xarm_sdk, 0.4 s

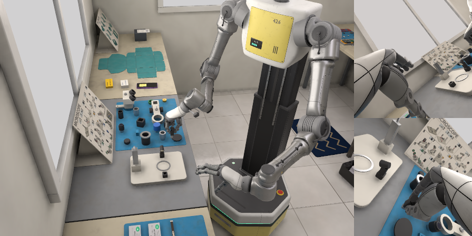R 495 -250 848, 1 -7 -100, 81 -59 5, 5, tips 16 34 134, 17 63 135, 7 49 68, -11 46 61. L 673 157 927, 30 -68 -67, -27 61 -74, 104, tips 9 10 133, 25 -112 135, 6 -113 135, -11 -113 131. Base. Camera 1396 696 1891, -57 -57 -59, -71 70 1
right.set_servo_cartesian([494.9, -250.2, 848.2, 177.1, 3.0, 53.6])
right.set_gripper_position(44)
right.move_thumb(15.9, 34.1, 133.7)
right.move_index(17.3, 62.9, 135.4)
right.move_middle(7.2, 48.6, 67.6)
right.move_ring(-10.8, 46.2, 60.5)
left.set_servo_cartesian([672.5, 157.1, 927.0, -131.9, 0.1, -156.0])
left.set_gripper_position(850)
left.move_thumb(8.8, 10.0, 133.1)
left.move_index(24.9, -112.4, 134.9)
left.move_middle(6.5, -112.6, 135.3)
left.move_ring(-11.4, -113.3, 131.3)
base.move(0.0, 0.0, 0.0)

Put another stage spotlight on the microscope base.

right.set_servo_cartesian([571.4, -183.2, 861.3, 174.0, 5.8, 53.3])
right.set_gripper_position(0)
right.move_thumb(16.9, 50.9, 128.8)
right.move_index(20.0, 46.1, 129.2)
right.move_middle(7.2, 48.5, 67.4)
right.move_ring(-10.8, 45.8, 60.4)
left.set_servo_cartesian([671.9, 157.4, 927.4, -131.9, 0.1, -156.0])
left.move_thumb(8.8, 9.9, 133.1)
left.move_middle(6.5, -112.5, 135.3)
base.move(0.0, -0.1, 0.0)
